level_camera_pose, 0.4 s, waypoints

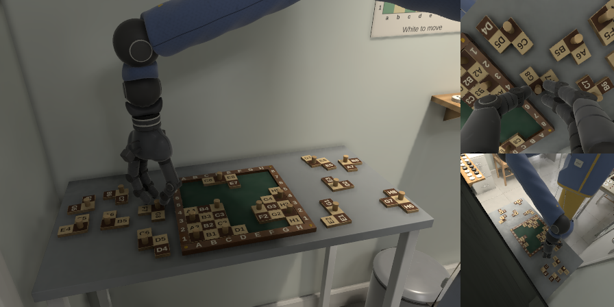R -189 470 714, -1 100 0, -87 0 49, 19, tips 0 -22 176, 15 20 178, -15 20 178. Camera 514, -1 45 89, 100 2 0
R453617429499600500413500549019t500500500i500500500m500500500

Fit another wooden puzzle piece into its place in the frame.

R453620429499600500413500549005t500507500i500491500m500492500
